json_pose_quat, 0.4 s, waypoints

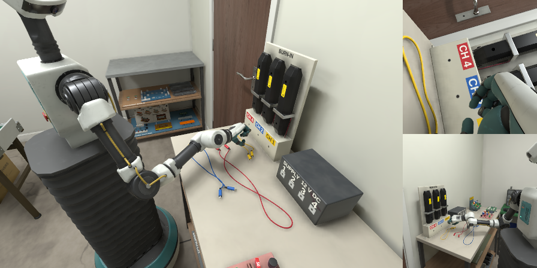R 541 -432 75, 60 -43 -68, 80 39 46, 7, tips 17 31 106, 18 63 108, 6 43 75, -10 40 66, -21 39 60. Base. Camera -114 -837 660, 54 60 -59, 72 -69 -3
{"arm": {"position": [0.541, -0.432, 0.075], "rotation": [0.401, 0.552, 0.731, 0.010], "gripper": 0.007, "thumb": [0.017, 0.031, 0.106], "index": [0.018, 0.063, 0.108], "middle": [0.006, 0.043, 0.075], "ring": [-0.010, 0.040, 0.066], "little": [-0.021, 0.039, 0.060]}, "base": [0.000, 0.000, 0.000]}

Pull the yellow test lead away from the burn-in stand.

{"arm": {"position": [0.545, -0.444, 0.048], "rotation": [0.224, 0.689, 0.688, 0.037], "thumb": [0.018, 0.031, 0.106]}}
